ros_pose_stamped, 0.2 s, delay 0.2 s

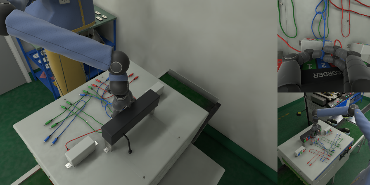R 908 -241 103, -10 25 -96, -7 96 26, 2, tips 0 -16 159, 15 8 162, -15 9 160. Base. Camera 1302 -660 887, -41 54 -74, 73 68 9
pose: {position: {x: 0.9080, y: -0.2412, z: 0.1030}, orientation: {x: 0.041, y: -0.990, z: -0.129, w: 0.045}}
gripper: {position: 0.0018}
thumb: {thumb_x: 0.0000, thumb_y: -0.0159, thumb_z: 0.1594}
index: {index_x: 0.0152, index_y: 0.0077, index_z: 0.1619}
middle: {middle_x: -0.0152, middle_y: 0.0091, middle_z: 0.1602}
base: {forward: 0.0000, left: 0.0000, turn_left: 0.000}

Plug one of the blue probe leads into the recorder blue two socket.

pose: {position: {x: 0.9200, y: -0.2415, z: 0.1020}, orientation: {x: 0.030, y: -0.989, z: -0.128, w: 0.066}}
gripper: {position: 0.0000}
thumb: {thumb_x: 0.0000, thumb_y: 0.0046, thumb_z: 0.1458}
index: {index_x: 0.0152, index_y: -0.0114, index_z: 0.1497}
middle: {middle_x: -0.0152, middle_y: -0.0062, middle_z: 0.1507}
base: {forward: -0.0002, left: 0.0000, turn_left: 0.000}
